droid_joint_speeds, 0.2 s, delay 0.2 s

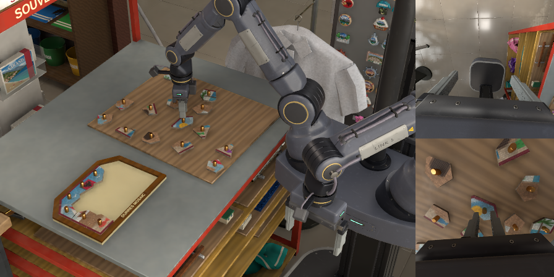R joints 73 19 -16 101 7 40 -35, 88 -613 59, 0 0 -100, -84 -55 0, 23. L joints -30 28 -4 92 -17 70 34, 441 66 236, 0 0 -100, 0 -100 0, 110. Torso joints 528. Base. Camera 1308 476 1281, -60 -49 -63, -62 78 -1

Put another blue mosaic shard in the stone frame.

[0.04, 0.13, 0.03, 0.02, 0.06, -0.15, -0.04, 0.80, 0.00, 0.00, 0.00, 0.00, 0.00, 0.00, 0.00, 0.00, 0.000, 0.000, 0.000, 0.00]
